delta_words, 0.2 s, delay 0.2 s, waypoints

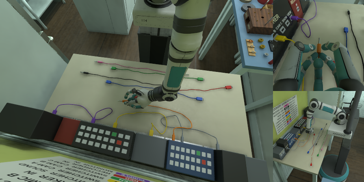R -89 674 241, -82 58 4, 50 66 56, 23, tips 0 -28 146, 27 -9 147, 6 8 145, 12 -17 93, -7 -3 146. Base. Camera 735, -6 91 41, 100 7 0

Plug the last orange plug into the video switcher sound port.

R right 6 up 16 near 12 ccw 18 close 15t500500500i500500499m492493494r500500500l510505493 B500500500
